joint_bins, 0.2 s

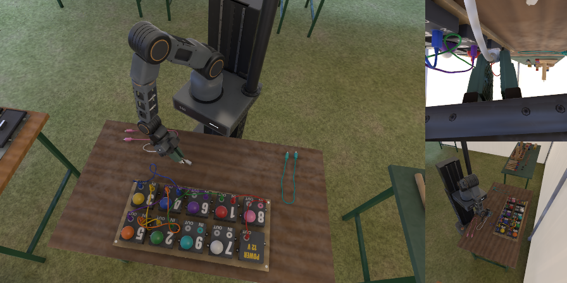R joints 12 43 131 74 46 -6, 371 67 109, 3 71 -71, -97 -14 -18, 13. Torso joints 563. Base. Camera 745 443 1058, -46 -27 -84, -54 84 3

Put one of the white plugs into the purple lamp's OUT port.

119 100 140 107 108 129 0 128 128 128 128
